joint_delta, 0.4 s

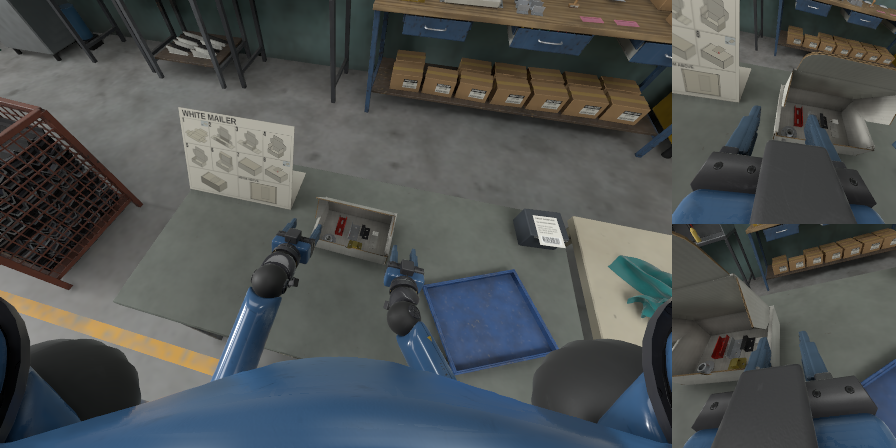R joints -21 -29 117 -56 -38 65, 444 -196 129, 91 -19 -37, -22 -97 -4, 42. L joints -18 -19 124 -3 -40 4, 496 85 187, 87 -25 -43, -28 -96 1, 64. Torso joints 729. Base. Head 0 58. Camera 101 0 841, 53 0 -85, 0 -100 0

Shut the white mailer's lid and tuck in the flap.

R681505535945603036512 L427527592432330571525
